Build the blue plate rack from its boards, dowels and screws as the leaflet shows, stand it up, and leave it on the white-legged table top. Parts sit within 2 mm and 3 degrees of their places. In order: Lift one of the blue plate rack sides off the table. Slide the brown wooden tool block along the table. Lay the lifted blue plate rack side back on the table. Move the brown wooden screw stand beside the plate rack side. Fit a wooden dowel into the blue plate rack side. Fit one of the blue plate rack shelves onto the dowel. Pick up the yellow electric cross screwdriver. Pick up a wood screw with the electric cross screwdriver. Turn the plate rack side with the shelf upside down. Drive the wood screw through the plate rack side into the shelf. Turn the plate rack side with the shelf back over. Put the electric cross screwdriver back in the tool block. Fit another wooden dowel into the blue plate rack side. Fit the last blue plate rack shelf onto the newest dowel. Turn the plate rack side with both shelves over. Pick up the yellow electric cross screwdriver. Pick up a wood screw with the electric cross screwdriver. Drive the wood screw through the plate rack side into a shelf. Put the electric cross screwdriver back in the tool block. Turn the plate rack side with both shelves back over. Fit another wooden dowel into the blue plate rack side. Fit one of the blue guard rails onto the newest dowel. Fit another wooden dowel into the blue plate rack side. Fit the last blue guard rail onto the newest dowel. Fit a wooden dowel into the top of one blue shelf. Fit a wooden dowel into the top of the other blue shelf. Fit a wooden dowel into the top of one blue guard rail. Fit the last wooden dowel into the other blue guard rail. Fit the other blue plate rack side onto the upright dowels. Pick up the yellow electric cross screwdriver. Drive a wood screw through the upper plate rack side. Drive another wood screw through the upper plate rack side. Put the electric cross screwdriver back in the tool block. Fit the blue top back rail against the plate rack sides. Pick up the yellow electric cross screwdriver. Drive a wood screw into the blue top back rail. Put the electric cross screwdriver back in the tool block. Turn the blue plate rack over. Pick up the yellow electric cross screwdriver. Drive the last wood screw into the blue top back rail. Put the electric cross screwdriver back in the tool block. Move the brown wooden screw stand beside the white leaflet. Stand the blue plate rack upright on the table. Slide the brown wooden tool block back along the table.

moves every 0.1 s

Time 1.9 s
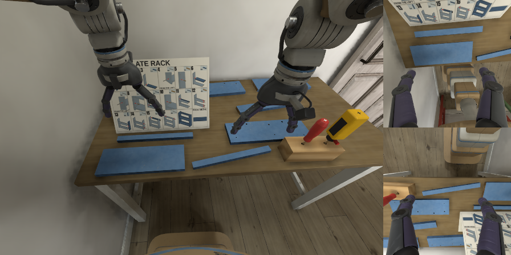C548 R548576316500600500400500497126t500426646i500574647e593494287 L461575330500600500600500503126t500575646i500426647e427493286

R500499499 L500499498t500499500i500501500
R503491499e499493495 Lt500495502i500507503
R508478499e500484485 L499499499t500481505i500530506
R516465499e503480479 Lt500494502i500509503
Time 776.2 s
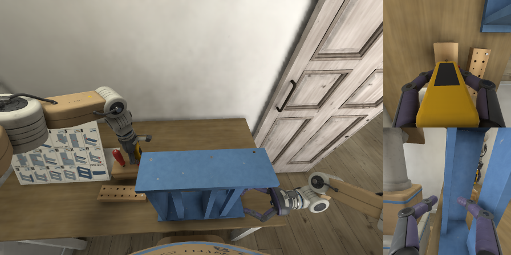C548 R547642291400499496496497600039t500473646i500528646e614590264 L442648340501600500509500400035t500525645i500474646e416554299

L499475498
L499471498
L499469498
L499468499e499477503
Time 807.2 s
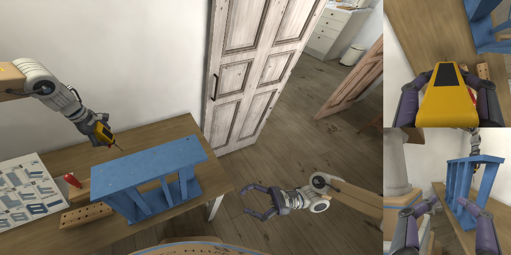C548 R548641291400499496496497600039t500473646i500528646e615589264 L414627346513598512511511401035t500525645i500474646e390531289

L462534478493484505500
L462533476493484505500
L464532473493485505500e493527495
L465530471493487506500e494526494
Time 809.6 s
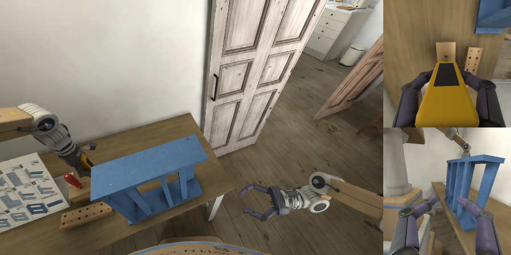C548 R548641291400499496496497600039t500473646i500528646e615590264 L390654328501600499543499410035t500525645i500474646e386550285

L502496499
hold
hold
L500498499
hold
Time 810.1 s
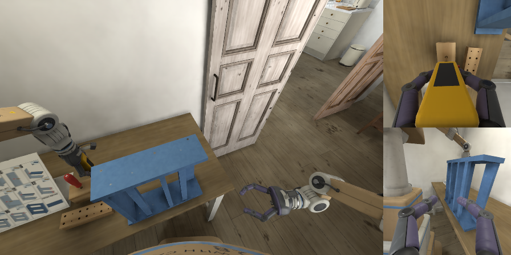C548 R548641291400499496496497600039t500473646i500528646e615590264 L391654328501600499543499410035t500525645i500474646e386550285

L500499498
L499501498
L499503498
L500505499
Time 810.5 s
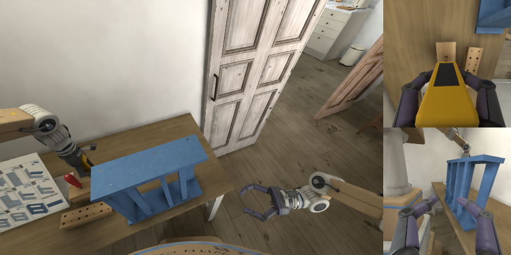C548 R548641291400499496496497600039t500473646i500528646e615590264 L390655328501600499543498410035t500525645i500474646e386551285

L501506499
L501507498
L500506498
L500507498
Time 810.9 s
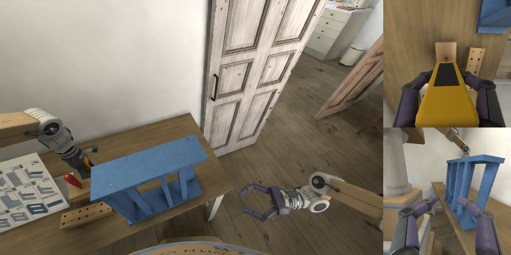C548 R548641291400499496496497600039t500473646i500528646e615590264 L390659328501600498543498410035t500525645i500474646e388554286

L500505499
hold
hold
hold
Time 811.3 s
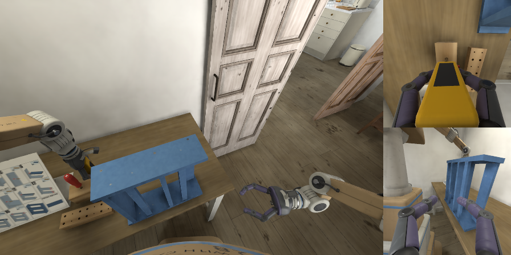C548 R548641291400499496496497600039t500473646i500528646e615590264 L390661328501600499543498410035t500525645i500474646e389555286

L501503498
L501510498
L501511499
L501509499
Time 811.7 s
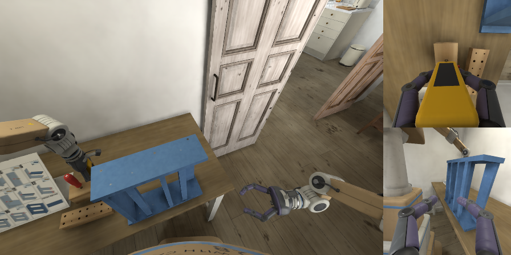C548 R548641291400499496496497600039t500473646i500528646e615590264 L390666328501600499543498410035t500525645i500474646e391558287

L500506498
L500504498
L501501499
hold
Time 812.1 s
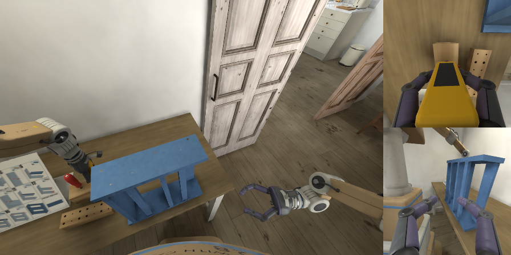C548 R548641291400499496496497600039t500473646i500528646e615590264 L390668328501600499543498410035t500525645i500474646e392561287

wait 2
L500498498t500480492i500530488
Lt500501500i500501500
Lt500502500i500498500
Lt500503500i500496500
Lt500509500i500491500
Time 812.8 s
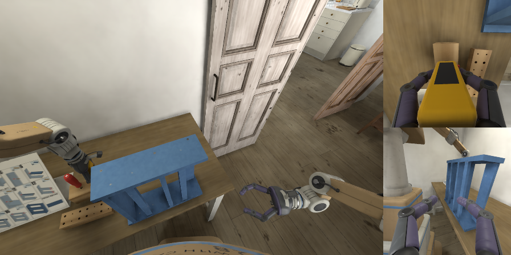C548 R548641291400499496496497600039t500473646i500528646e615590264 L390668328501600499543499410041t500528645i500471646e392561287

Lt500512500i500489500
Lt500509500i500493500
Lt500504500
hold
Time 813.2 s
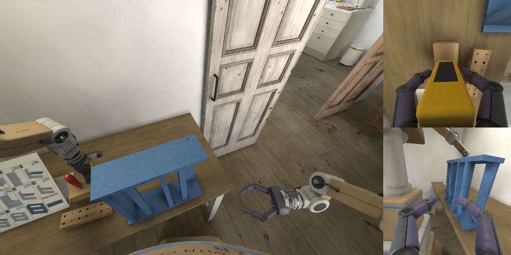C548 R548641291400499496496497600039t500473646i500528646e614590264 L390668328501600499543499410061t500539645i500462646e392561287

hold
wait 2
L500480499t500511500i500488500
L500462499
L501454498500500499500e483466496
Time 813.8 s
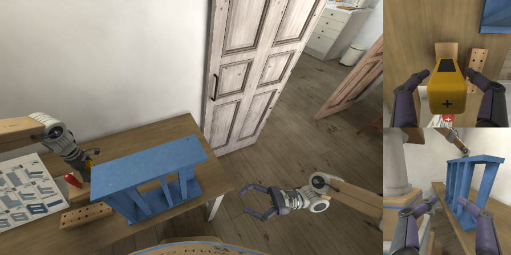C548 R548641291400499496496497600039t500473646i500528646e614589264 L390663328500600499543499410073t500545646i500456647e388555286

L501454498t500503500
L500453498
L500457496
L500468483500501499500
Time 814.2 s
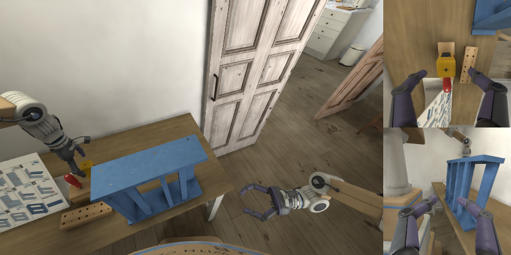C548 R548641291400499496496497600039t500473646i500528646e614590264 L390642328501600500543499410084t500551646i500450646e381542282

L499481467500501498500
L497492452500501497500
L496502444501502496500e470499456
L495522451502503495500e478509462
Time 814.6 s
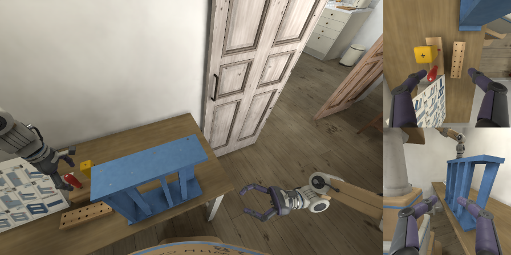C548 R548641291400499496496497600039t500473646i500528646e615590264 L389638310504600501541499409084t500551646i500450646e368539266

L494541465502504494500e489517477
L493553479502503494500e498526492
L494555490502503495500e505530502
L493559492502503495500
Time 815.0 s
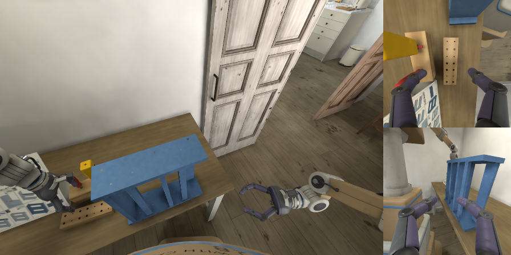C548 R548641291400499496496497600039t500473646i500528646e614590265 L387659300513599503536498407084t500551646i500450646e366549261

L494557492503503495500
L495549489504502496500
L496536487504502497500
L497521490
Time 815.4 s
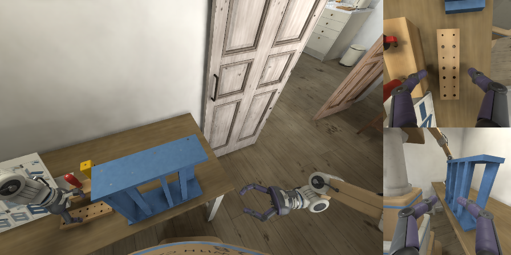C548 R548641291400499496496497600039t500473646i500528646e614590265 L385681296519598506533499406084t500551646i500450646e371563263

hold
hold
L501499499
L501501499
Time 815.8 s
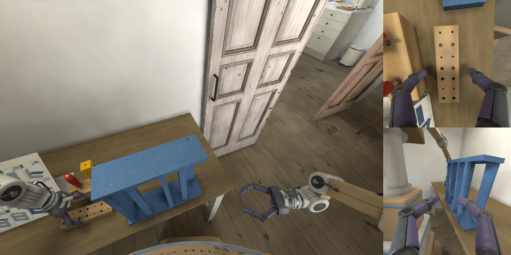C548 R548641291400499496496497600039t500473646i500528646e614590265 L385683295520598507532500405084t500551646i500450646e371564262

L500510498
L500519498
L501521499
L501517500
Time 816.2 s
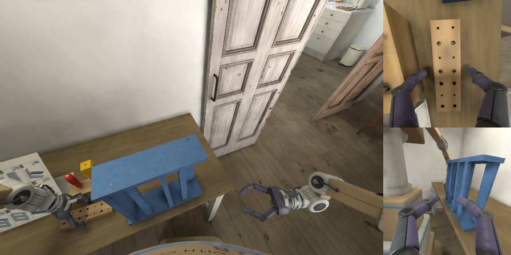C548 R548641291400499496496497600039t500473646i500528646e614590265 L385691295520598506532500405084t500551646i500450646e375570264

L500515499
L500512499
L500507499
hold
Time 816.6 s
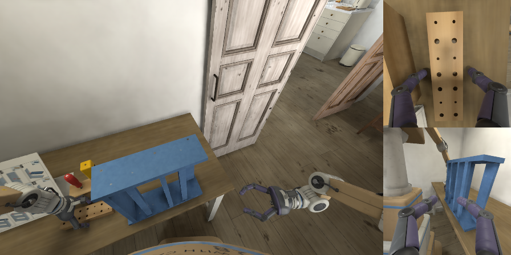C548 R548641291400499496496497600039t500473646i500528646e614590265 L384696295520598507532500405084t500551646i500450646e379576265

hold
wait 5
Lt500493500i500505500
hold
Li500505500
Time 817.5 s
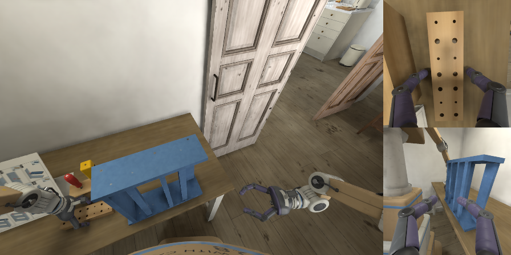C548 R548641291400499496496497600039t500473646i500528646e614590265 L384695295520598507532500405076t500545646i500453646e379576264

Lt500499500i500505500
Li500505500
Lt500497500i500505500
Lt500495500i500505500
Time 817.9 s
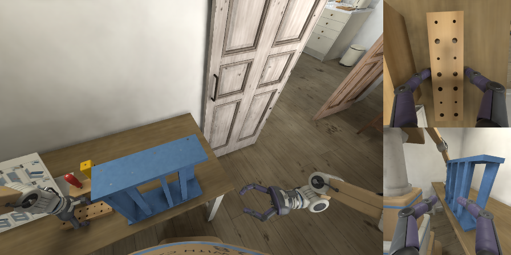C548 R548641291400499496496497600039t500473646i500528646e614590265 L384695295520598507532500405068t500544646i500459646e379576264

Lt500495500i500505500
Lt500495500i500505500
Lt500495500i500505500
Lt500495500i500505500
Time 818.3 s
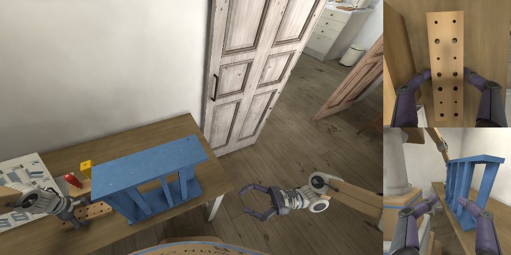C548 R548641291400499496496497600039t500473646i500528646e614590265 L384695295520598507532500405057t500537646i500464647e379576265

Lt500493499i500511498
Lt500478495i500533490
Lt500464487i500551476
Lt500460484i500554472
Lt500459483i500555471
L500498500
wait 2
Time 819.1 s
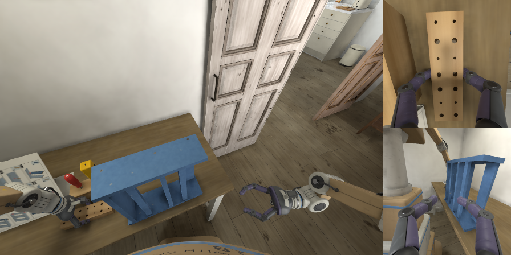C548 R548641291400499496496497600039t500473646i500528646e614590265 L384696295520598507532500405053t500535645i500466646e379576265

L501488499
L501479499e487480501
L500475499
L500475498
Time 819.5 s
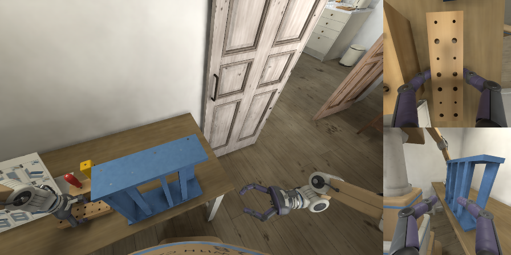C548 R548641291400499496496497600039t500473646i500528646e615590264 L385689295519598507532500405053t500535645i500466646e375569264

L501482499
L501492499
hold
hold
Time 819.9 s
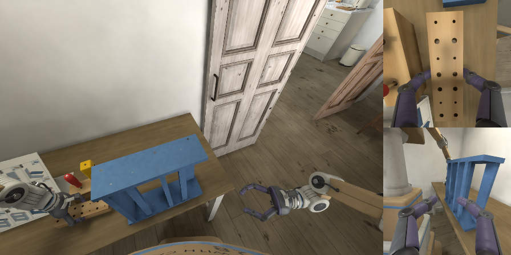C548 R548641291400499496496497600039t500473646i500528646e615590264 L384685295519598507532500405053t500535645i500466646e373566263

L503482504
L505465509
L507452513
L508445515e489467497
